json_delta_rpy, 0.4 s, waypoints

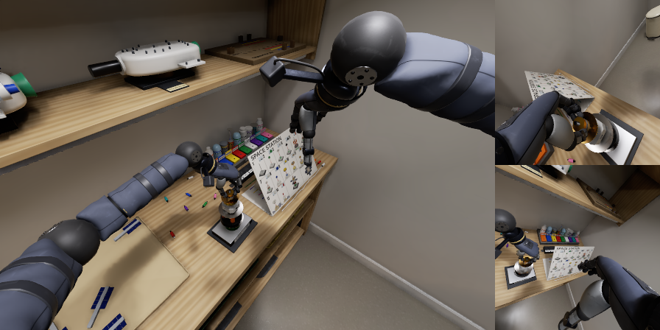R 491 -129 528, 0 0 -100, 100 0 0, 96, tips 15 -12 123, 21 106 124, 4 106 125, -13 107 122, -28 104 102. L 619 43 232, 0 0 -100, -43 90 1, 21, tips 16 -29 124, 24 -64 125, 6 -66 125, -10 -41 58, -21 -40 52. Base. Head -2 41. Camera 133 -3 775, 76 -3 -65, -3 -100 0

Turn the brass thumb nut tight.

{"right": {"position": {"x": 1.1, "y": -0.3, "z": -0.4}, "rotation": {"roll": 0.0, "pitch": 0.1, "yaw": 0.0}}, "left": {"position": {"x": 2.3, "y": 0.3, "z": -0.2}, "rotation": {"roll": -0.3, "pitch": -0.1, "yaw": -38.3}, "grip": 0.07, "thumb": {"thumb_x": -0.1, "thumb_y": -1.7, "thumb_z": 0.0}, "index": {"index_x": -0.1, "index_y": 0.9, "index_z": 0.0}, "middle": {"middle_x": 0.0, "middle_y": 1.0, "middle_z": 0.0}, "ring": {"ring_x": 0.1, "ring_y": -0.6, "ring_z": -0.1}, "little": {"little_x": 0.2, "little_y": -0.6, "little_z": -0.7}}, "base": {"forward": -0.2, "left": 0.0, "turn_left": 0.0}}
